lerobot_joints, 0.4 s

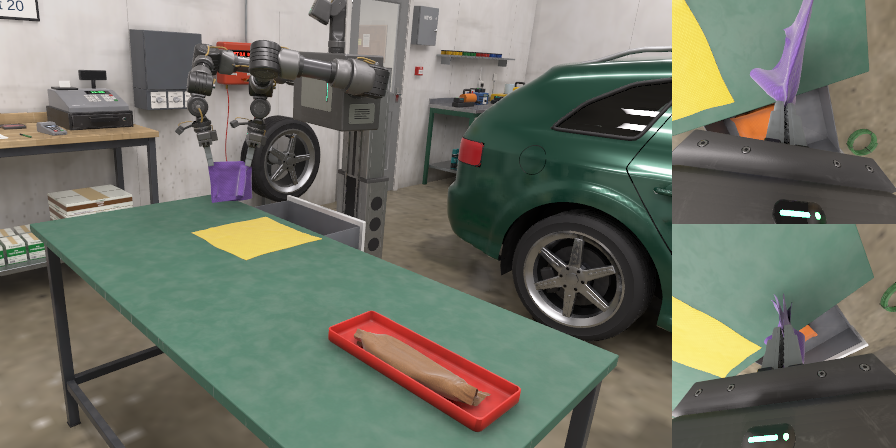R joints 97 12 -113 86 -68 20 6, 519 -104 978, -18 7 -98, -37 -93 0, 3. L joints 100 -11 -110 113 -68 -12 11, 392 -52 978, 20 -9 -98, -37 -93 1, 3. Torso joints 814. Base. Camera 1237 1725 1389, -55 -77 -31, -82 57 5
{"right_j1.pos": 97.4, "right_j2.pos": 12.4, "right_j3.pos": -112.8, "right_j4.pos": 86.2, "right_j5.pos": -68.3, "right_j6.pos": 19.9, "right_j7.pos": 5.7, "right_grip.pos": 3, "left_j1.pos": 100.3, "left_j2.pos": -10.8, "left_j3.pos": -110.4, "left_j4.pos": 113.0, "left_j5.pos": -67.6, "left_j6.pos": -11.6, "left_j7.pos": 10.9, "left_grip.pos": 3, "t1.pos": 813.6, "forward.pos": 0.0, "left.pos": 0.0, "turn_left.pos": 0.0}

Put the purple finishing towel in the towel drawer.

{"right_j1.pos": 95.2, "right_j2.pos": 17.7, "right_j3.pos": -107.9, "right_j4.pos": 98.0, "right_j5.pos": -68.9, "right_j6.pos": 12.3, "right_j7.pos": 28.3, "right_grip.pos": 4, "left_j1.pos": 99.8, "left_j2.pos": -5.3, "left_j3.pos": -111.3, "left_j4.pos": 121.3, "left_j5.pos": -64.5, "left_j6.pos": -15.8, "left_j7.pos": -3.5, "left_grip.pos": 4, "t1.pos": 813.4, "forward.pos": 0.2, "left.pos": 0.0, "turn_left.pos": 0.0}
